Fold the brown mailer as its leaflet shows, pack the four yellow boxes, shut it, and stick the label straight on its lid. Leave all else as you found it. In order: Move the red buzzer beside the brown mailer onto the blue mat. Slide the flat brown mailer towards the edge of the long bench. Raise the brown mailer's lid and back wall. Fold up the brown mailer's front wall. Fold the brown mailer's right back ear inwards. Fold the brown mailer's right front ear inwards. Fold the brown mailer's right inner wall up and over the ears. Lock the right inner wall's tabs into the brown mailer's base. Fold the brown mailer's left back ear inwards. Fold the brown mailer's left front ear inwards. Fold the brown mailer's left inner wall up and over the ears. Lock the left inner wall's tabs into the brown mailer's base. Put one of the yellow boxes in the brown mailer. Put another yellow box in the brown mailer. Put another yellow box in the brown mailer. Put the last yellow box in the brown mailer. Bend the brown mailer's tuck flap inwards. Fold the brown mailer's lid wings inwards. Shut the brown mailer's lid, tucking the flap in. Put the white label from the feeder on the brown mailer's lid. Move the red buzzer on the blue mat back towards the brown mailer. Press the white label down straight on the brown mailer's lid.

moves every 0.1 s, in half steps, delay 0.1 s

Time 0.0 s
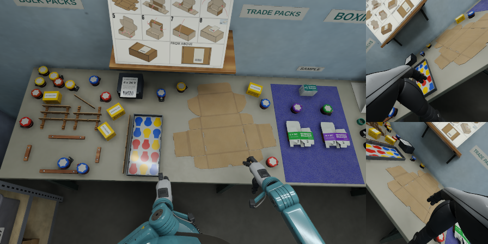C567 R577738295500600500484500599096t515488623i521606624m504606625e608675205 L494738278500600500516500401096t515512623i521394624m504394625e439697209

hold
Le490500513
Le477496532
Le468494548
Le467490551
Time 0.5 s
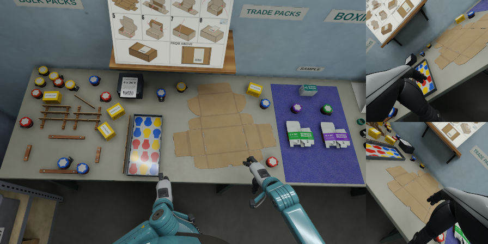C567 R578738295500600500484500599096t515488623i521606624m504606625e608675205 L494738278500600500516500401096t515512623i521394624m504394625e437696212

Le476492540
hold
hold
hold
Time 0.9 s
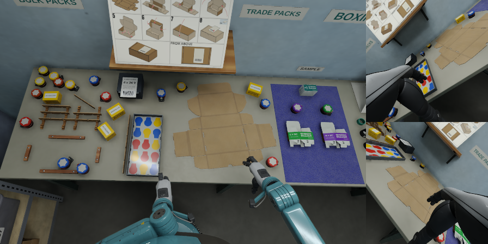C567 R577738295500600500484500599096t515488623i521606624m504606625e608675205 L494738278500600500516500401096t515512623i521394624m504394625e432695220

B500499500
B499493497
B498482492
B496469486
B494457481
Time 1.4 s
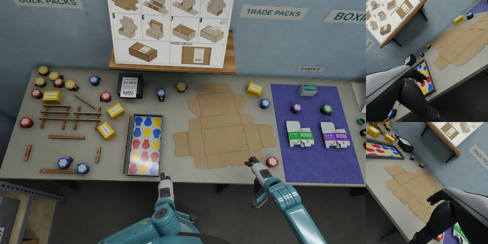C567 R581738294500600500485500599096t515488623i521606624m504606625e611675204 L497738278500600500515500401096t515512623i521394624m504394625e436695221

B492447477
B492441475
B491439474
B491439473
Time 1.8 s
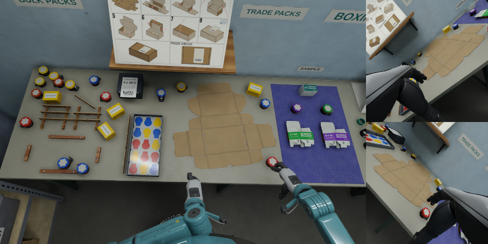C567 R609738289500600500491500600096t515488623i521606624m504606625e632675197 L525738278500600500509500400096t515512623i521394624m504394625e459695225

B492442474
B493448477
B494457482
B495468486
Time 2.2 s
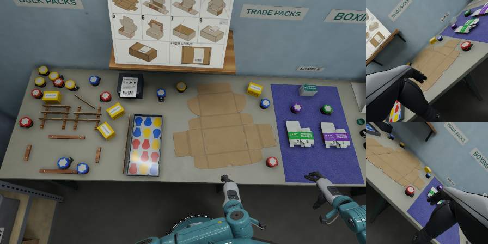C567 R641739280500600500499500600096t515488623i521606624m504606625e657675187 L556738276500600500501500400096t515512623i521394624m504394625e486695229

B497481491
hold
hold
hold
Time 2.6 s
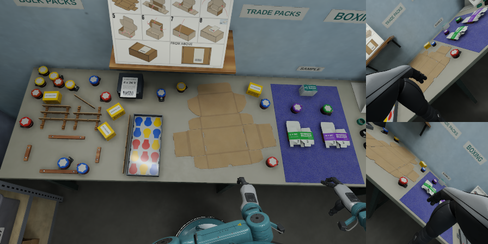C567 R653739276500600500502500600096t515488623i521606624m504606625e666675182 L568738275500600500498500400096t515512623i521394624m504394625e497695229

hold
hold
hold
hold
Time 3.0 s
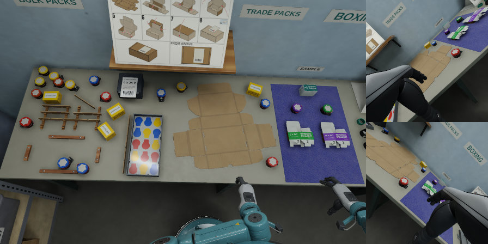C567 R652738276500600500502500600096t515488623i521606624m504606625e665675183 L567738275500600500498500400096t515512623i521394624m504394625e496695229

L497500503
R496498505t500506501i500494501m500494500 L493496512t500494501i500506501m500506500
R491494512t500511501i500489501m500488500 L484490524498498499500t500489501i500511501m500512500
R481488520t500512501i500488501m500488500 L468482548t500489501i500512501m500512500
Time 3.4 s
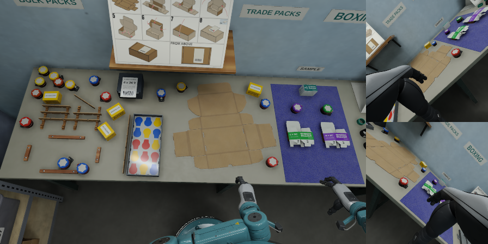C567 R652738277500600500502500600096t515489624i521604625m504605625e665675183 L567738276500600500498500400096t515511624i521396625m504395625e496695230

R473482530t500512500i500488500m500488500 L454476568496496500500t500492500m500506500
R464478542t500504500i500498500m500499500 L444472581496496500500t500489501i500506501m500503500
R457474549t500517500i500490500m500494500 L440470586494494500500t500498500i500501500m500502500e468480548
R453472552t500504500i500497500 L442468587t500495500i500501500e469476550
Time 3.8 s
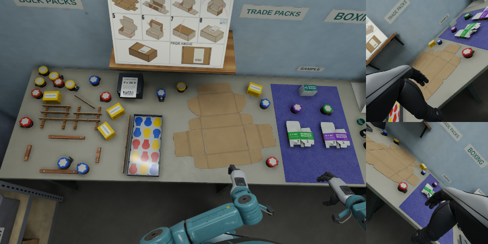C567 R647735283500600500502500600072t515504624i521590626m504591625e664679188 L558734289500600497501497400075t515497625i521409626m504406625e491693236

R453470552t500511500i500494500 L442468587496496500500t501483499i500510500m500506500e472474549
R454470551t500496500i500501500 L440468586496494500500t500501500i500501500m500503500
R456472551 L439468588494494500500t500494500i500505500m500505500
R455472553 L439468588496494500500t499509500i500496499m500499500
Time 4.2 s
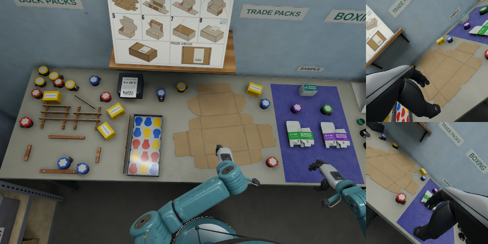C567 R637729294500600500502500600058t515513625i521584626m504587625e659685200 L546727307500600494504493400058t516486625i521415626m504411625e485688246

R453472552500498500500 L442468587496496499500m500499500
R453472552 L442468587496496499500
R454472551 L440468586496494500500
R454472551 L440468586496494500500
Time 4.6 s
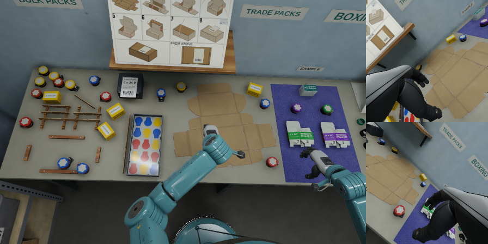C567 R628723305500600500501500600063t515508625i521586626m504587625e653689214 L534720325501599490507490401068t515494625i521411625m504411625e482681255

R454472551 L442470587496496500500
R461474545 L443470583496496500500
R468480537 L448472576496496499500
R478486523 L461478555498496499500
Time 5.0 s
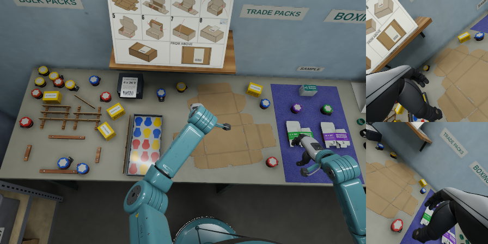C567 R618717315500600500501500600063t515508625i521586626m504587625e646690227 L521714343502599486511486402069t515495625i521411625m504411625e483672266

R486492514 L475486535
R495496507 L489494517
L498498506
hold
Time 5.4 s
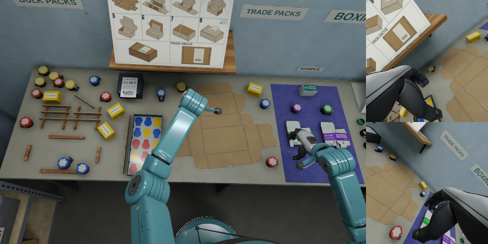C567 R615715319500600500501500600063t515508625i521586626m504587625e643690232 L515710352502599485513484402069t515495625i521411625m504411625e484667271

hold
hold
R500504500 L500504500
R500512500e498514499 L500512500e500512500
R500524500e496528500 L501526498e504530500
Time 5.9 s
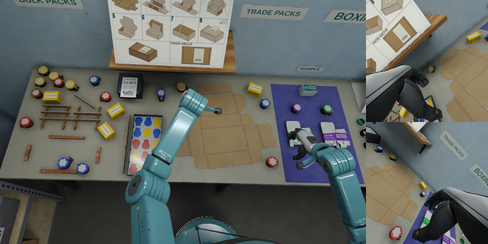C567 R615715319500600500501500600063t515508625i521586626m504587625e643690232 L515711352502599485513485402069t515495625i521411625m504411625e484667271

R500538500e496540500 L500538500e507546499
R500548500e496546499 L500546500e510552497
R500554500e495548496 L500554500e510556497
R500550500e497546497 L500552500e509554499
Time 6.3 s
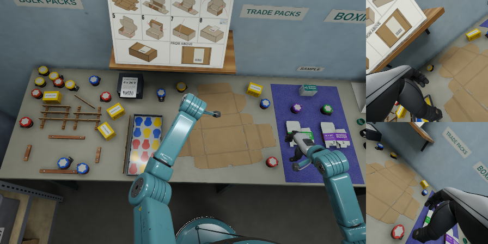C567 R615723319500600500501500600063t515508625i521586626m504587625e643697231 L515718352502599485513485402069t515495625i521411625m504411625e485675270

R500546500e498544499 L500546500e506550500
R500540500e497544501 L500540500498500499500e504546501
R500540500e497544501 L500540500e504548501
R500542500e499544502 L500542500e504550501
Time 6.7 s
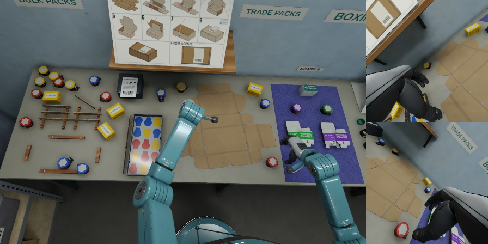C567 R615733319500600500501500600063t515508625i521586626m504587625e642707231 L515728352502599484513484402069t515495625i521411625m504411625e486686270

R500544500e499546502 L500544500e502550501
R500542500e499546502 L500542500e502552501
R500544500e497546501 L500544500e503552499
R500542500e497546501 L500542500e502552501
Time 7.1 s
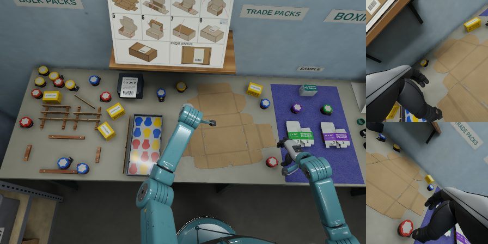C567 R615742319500600500501500600063t515508625i521586626m504587625e642716231 L515737352503599484513484402069t515495625i521411625m504411625e487697270

R500542500e497546501 L500544500e502552501
R500542500e497546501 L500542500e504552501
R500540500e497546501 L500540500e504552500
R500534500e499544504 L500534500e504552501
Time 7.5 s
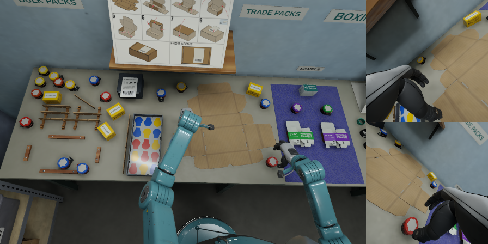C567 R615751319500600500501500600063t515508625i521586626m504587625e641726231 L515746352503599484513484402069t515495625i521411625m504411625e487708270

R500526500e500542506 L500524500e503548503
Re498526506 L500512500502500501500e506530500
hold
hold
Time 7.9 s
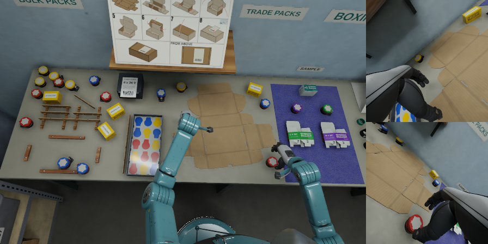C567 R615757319500600500501500600063t515508625i521586626m504587625e641734232 L515752352502599484513484402069t515495625i521411625m504411625e488717270

hold
hold
hold
R502514501
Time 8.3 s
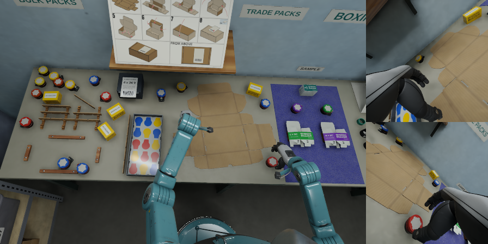C567 R615756319500600500501500600063t515508625i521586626m504587625e641734232 L515752352502599485513485402069t515495625i521411625m504411625e489717270

R503528499
R504542500
R506548500
R506544500
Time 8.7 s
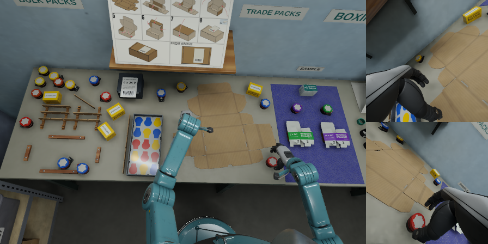C567 R616761319500600500501500600063t515508625i521586626m504587625e641734230 L515752352502599485513485402069t515495625i521411625m504411625e489717270

R502536501t500502500i500499500m500497500
R500528500t500504500i500496500m500495500
R500522500m500495500
R500514500t500504500i500496500m500495500
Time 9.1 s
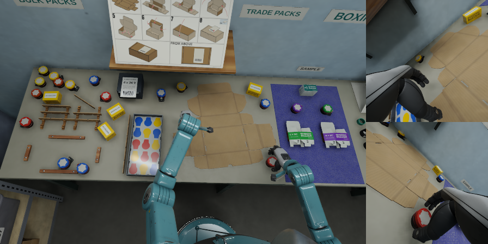C567 R616769319500600500501500600060t515509625i521585626m504584625e640735228 L515752352502599485513485402069t515495625i521411625m504411625e488717270

Rt500503500i500496500m500495500
Rt500504500i500496500m500495500
Ri500495500m500495500
Rt500504500i500495500m500495500
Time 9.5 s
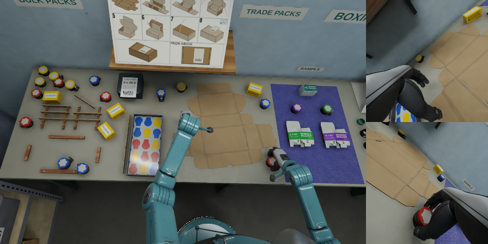C567 R616771319500600500501500600050t515513625i521579626m504578625e640735227 L515752352502599485513485402069t515495625i521411625m504411625e488717270

Rt500504500i500494500m500495500
Rt500504500i500494500m500495500
R500498500t500499500i500494500m500500499
R500488500t500503499i500498499m500499499
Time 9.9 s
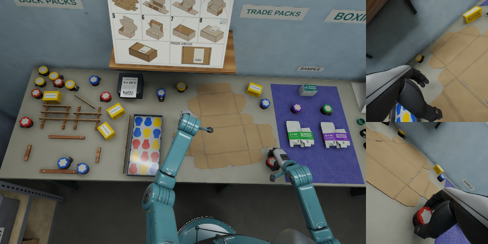C567 R616771319500600500501500600042t515516625i521573626m504573626e640735227 L515752352502599485513485402069t515495625i521411625m504411625e488717270

R502476501t500508499i500496499m500498499
R506460500t501514498i500495498m500496499
R517452500i500493498
R544462503m500495499
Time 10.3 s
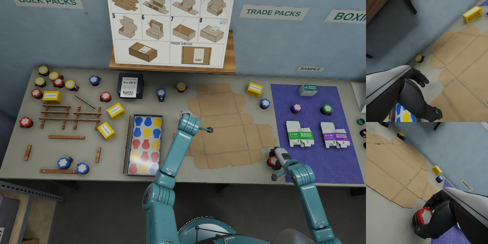C567 R617766319500600500501500600041t515517624i521572625m504573625e641735228 L515752352502599485513485402069t515495625i521411625m504411625e488717270

R574480504
R591494504i499493499
R597500504
R599502505
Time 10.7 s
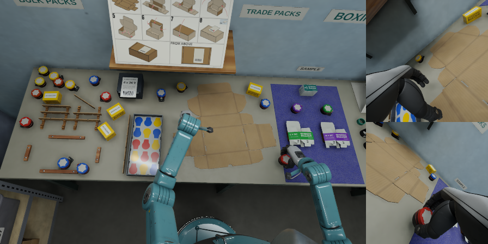C567 R630761320500600500501500600040t516517624i521572625m504573625e649732228 L515752352502599485513485402069t515495625i521411625m504411625e488717270

R597502504
R581512502
R559522502
R532528502
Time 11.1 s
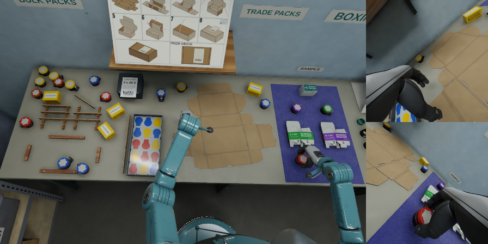C567 R650762320500600500501500600040t516517624i521572625m504573625e659727226 L515752352502599485513485402069t515495625i521411625m504411625e488717270

R513528501
R501518498
hold
hold
